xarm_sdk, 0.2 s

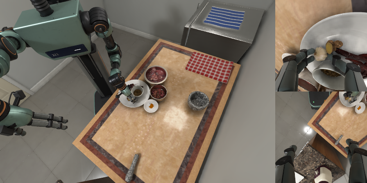R 622 11 480, 0 0 -100, 0 100 0, 126, tips 0 -75 146, 12 74 147, -12 74 147. L 343 317 33, 18 31 -93, -91 -30 -27, 34, tips 0 26 146, 12 -25 147, -12 -25 147. Camera 807 359 891, -52 0 -86, 19 98 -11
right.set_servo_cartesian([621.7, 10.9, 479.9, -179.9, -0.1, -180.0])
right.set_gripper_position(850)
right.move_thumb(0.0, -74.9, 145.6)
right.move_index(11.5, 73.6, 146.7)
right.move_middle(-11.5, 73.6, 146.7)
left.set_servo_cartesian([343.0, 317.1, 33.0, -163.6, 13.4, -67.8])
left.set_gripper_position(227)
left.move_thumb(0.0, 26.0, 145.5)
left.move_index(11.5, -24.6, 146.8)
left.move_middle(-11.5, -25.0, 146.9)

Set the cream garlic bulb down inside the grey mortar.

right.set_servo_cartesian([621.7, 11.1, 480.0, -179.9, -0.1, -180.0])
left.set_servo_cartesian([343.0, 316.9, 33.0, -163.6, 13.4, -67.8])
left.set_gripper_position(103)
left.move_thumb(0.0, 21.0, 145.5)
left.move_index(11.5, -19.0, 146.8)
left.move_middle(-11.5, -21.9, 146.9)
